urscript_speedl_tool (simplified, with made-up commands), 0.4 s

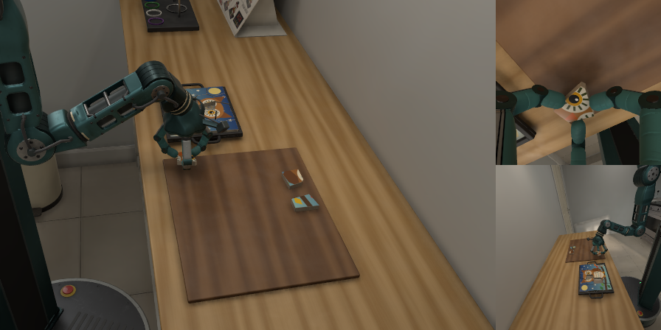R -93 772 963, 0 100 0, -76 0 -65, 34, tips 0 -26 137, 20 12 135, -22 13 136. Base. Camera 809, 4 63 78, 100 -7 0

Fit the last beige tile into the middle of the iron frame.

speedl(in_tool([-0.112, -0.143, -0.045, 0.01, -0.01, -1.26]), a=5)
rq_move(223)
set_thumb([0.000, 0.000, 0.000])
set_index([0.005, 0.001, 0.006])
set_middle([0.000, 0.000, 0.000])
set_base([0.000, 0.000, 0.000])
